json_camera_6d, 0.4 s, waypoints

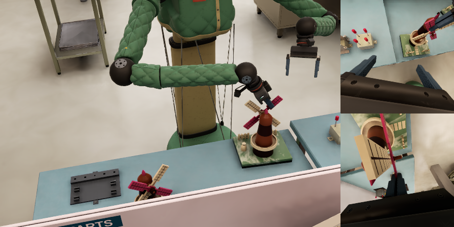R 426 -37 1658, 61 59 53, -10 -60 79, 4. L 586 -177 1743, -7 99 7, -97 -9 24, 110. Base. Camera 1269, -8 -79 -61
{"right": {"position": [0.426, -0.037, 1.658], "rotation": [-0.786, 0.535, 0.311, -0.099, -0.605, 0.790], "gripper": 0.004}, "left": {"position": [0.586, -0.177, 1.743], "rotation": [-0.248, 0.053, -0.967, -0.966, -0.091, 0.243], "gripper": 0.110}, "base": [0.000, 0.000, 0.000]}

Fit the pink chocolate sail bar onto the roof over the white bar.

{"right": {"position": [0.427, -0.036, 1.657], "rotation": [-0.786, 0.534, 0.311, -0.099, -0.605, 0.790], "gripper": 0.020}, "left": {"position": [0.586, -0.176, 1.743], "rotation": [-0.249, 0.053, -0.967, -0.966, -0.090, 0.243], "gripper": 0.110}, "base": [0.000, 0.000, 0.000]}
